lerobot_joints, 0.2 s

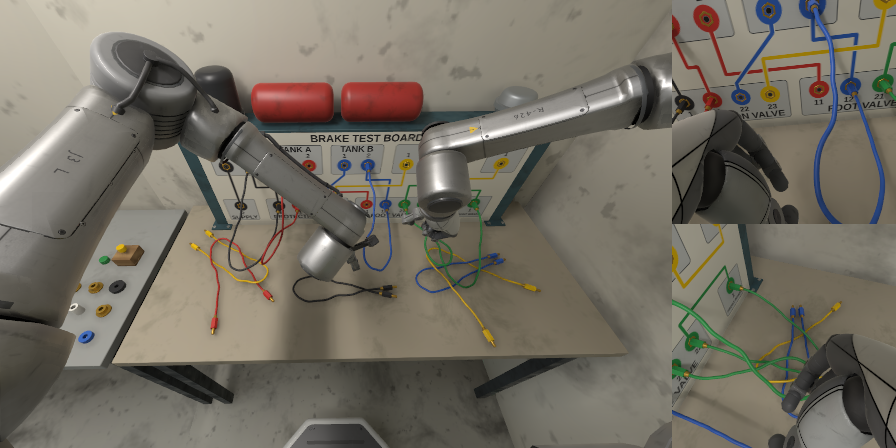R joints 100 60 -106 119 -109 74 6, 555 -201 243, 43 36 -83, 0 -92 -39, 12, tips 16 31 123, 18 71 124, 7 47 80, -11 44 71. L joints 100 25 -111 112 -140 63 -21, 529 -51 145, 8 -42 -90, -95 -31 6, 6, tips 17 -35 122, 19 -67 124, 7 -47 80, -11 -44 72. Torso joints 824. Base. Head -1 47. Camera 136 -3 702, 68 -1 -73, -1 -100 0
{"right_j1.pos": 99.8, "right_j2.pos": 59.8, "right_j3.pos": -105.9, "right_j4.pos": 118.7, "right_j5.pos": -108.7, "right_j6.pos": 73.5, "right_j7.pos": 6.2, "right_grip.pos": 11, "right_thumb_x.pos": 16.4, "right_thumb_y.pos": 31.0, "right_thumb_z.pos": 122.7, "right_index_x.pos": 17.8, "right_index_y.pos": 70.6, "right_index_z.pos": 123.8, "right_middle_x.pos": 7.1, "right_middle_y.pos": 47.0, "right_middle_z.pos": 80.1, "right_ring_x.pos": -10.8, "right_ring_y.pos": 43.5, "right_ring_z.pos": 71.3, "left_j1.pos": 99.8, "left_j2.pos": 24.7, "left_j3.pos": -110.7, "left_j4.pos": 112.1, "left_j5.pos": -140.1, "left_j6.pos": 62.7, "left_j7.pos": -21.1, "left_grip.pos": 5, "left_thumb_x.pos": 17.1, "left_thumb_y.pos": -35.0, "left_thumb_z.pos": 122.3, "left_index_x.pos": 18.6, "left_index_y.pos": -66.9, "left_index_z.pos": 123.8, "left_middle_x.pos": 6.8, "left_middle_y.pos": -46.9, "left_middle_z.pos": 79.9, "left_ring_x.pos": -10.8, "left_ring_y.pos": -43.7, "left_ring_z.pos": 71.5, "t1.pos": 823.7, "forward.pos": 0.0, "left.pos": 0.0, "turn_left.pos": 0.0, "pan.pos": -0.6, "tilt.pos": 47.1}

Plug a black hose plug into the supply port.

{"right_j1.pos": 99.7, "right_j2.pos": 59.8, "right_j3.pos": -105.9, "right_j4.pos": 118.6, "right_j5.pos": -108.7, "right_j6.pos": 73.5, "right_j7.pos": 6.2, "right_grip.pos": 11, "right_thumb_x.pos": 16.8, "right_thumb_y.pos": 30.9, "right_thumb_z.pos": 122.7, "right_index_x.pos": 18.3, "right_index_y.pos": 70.7, "right_index_z.pos": 123.9, "right_middle_x.pos": 7.0, "right_middle_y.pos": 47.1, "right_middle_z.pos": 80.3, "right_ring_x.pos": -10.9, "right_ring_y.pos": 43.3, "right_ring_z.pos": 70.6, "left_j1.pos": 98.1, "left_j2.pos": 19.8, "left_j3.pos": -111.2, "left_j4.pos": 109.0, "left_j5.pos": -144.7, "left_j6.pos": 59.3, "left_j7.pos": -25.0, "left_grip.pos": 5, "left_thumb_x.pos": 16.5, "left_thumb_y.pos": -34.8, "left_thumb_z.pos": 122.3, "left_index_x.pos": 17.9, "left_index_y.pos": -66.4, "left_index_z.pos": 123.5, "left_middle_x.pos": 6.6, "left_middle_y.pos": -46.8, "left_middle_z.pos": 79.8, "left_ring_x.pos": -11.0, "left_ring_y.pos": -43.7, "left_ring_z.pos": 70.7, "t1.pos": 823.8, "forward.pos": 0.0, "left.pos": 0.0, "turn_left.pos": 0.0, "pan.pos": -0.6, "tilt.pos": 47.1}
